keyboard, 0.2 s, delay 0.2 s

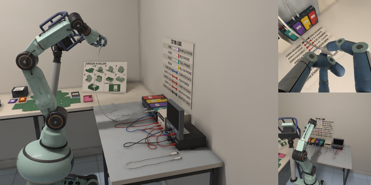R -237 195 1615, 45 63 63, 37 -78 51, 22, tips 0 28 100, 14 5 136, -14 5 136. Base. Camera 710, -1 30 95, 100 2 0

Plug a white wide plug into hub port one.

> x15
